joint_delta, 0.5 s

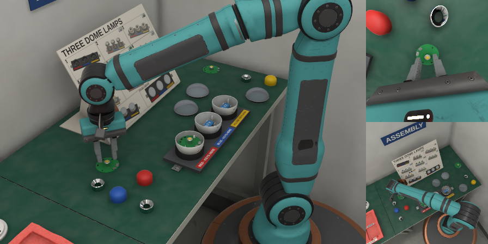R joints -53 -5 118 0 67 74, 370 415 834, 0 -1 -100, 36 93 0, 30. Camera -503 890 1612, 63 -54 -57, -65 -76 0

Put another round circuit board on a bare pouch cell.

R500506513500481500500
